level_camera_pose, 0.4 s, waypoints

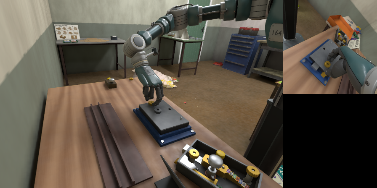R 53 293 535, 0 100 0, 64 0 -77, 32, tips 15 23 125, 24 69 125, 6 70 125, -10 41 66, -21 39 59. Base. Camera 361, 2 45 89, 100 -4 0
R513573384500600500564500423032t500500500i500500500m500500500r500500500l500500500 B500500500

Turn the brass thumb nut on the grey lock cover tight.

R514573384500600500600500506032t500500499r500500499l500500499
